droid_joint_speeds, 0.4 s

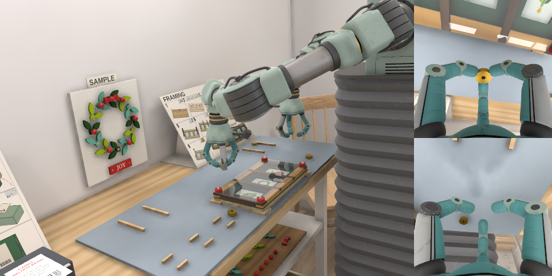R joints 78 23 -104 110 -134 92 -2, 408 -59 72, 0 0 -100, -40 -91 0, 32, tips 0 -24 132, 21 12 132, -20 12 132. L joints 59 49 -73 97 -143 104 145, 488 297 63, 0 0 -100, -67 75 0, 21, tips 0 20 132, 15 -9 132, -16 -9 132. Torso joints 433. Base. Camera -157 1192 492, 59 -76 -28, -80 -59 -9

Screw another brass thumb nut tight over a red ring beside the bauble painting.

[0.00, 0.00, 0.00, 0.00, 0.00, 0.00, -0.01, 0.78, 0.000, 0.000, 0.000, 0.000, 0.000, 0.000, 0.000, 0.000, 0.000, -0.28, 0.45, 0.27, 0.06, 0.15, -0.13, 0.39, 0.96, 0.000, 0.000, 0.000, 0.000, 0.000, 0.000, 0.000, 0.000, 0.000, 0.000, 0.000, 0.000, 0.000]
